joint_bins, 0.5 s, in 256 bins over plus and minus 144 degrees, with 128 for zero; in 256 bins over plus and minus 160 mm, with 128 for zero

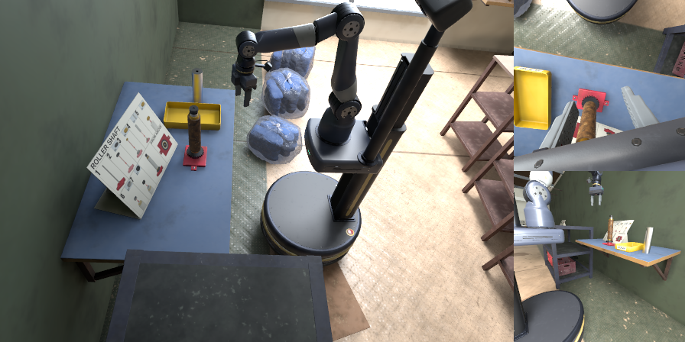R joints -5 22 79 0 80 161, 486 42 1080, -1 0 -100, -41 91 1, 60. Torso joints 487. Base. Camera 600 1104 1938, -13 -63 -77, -99 7 11

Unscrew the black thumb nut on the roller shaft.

128 128 128 128 128 128 139 128 216 122 128
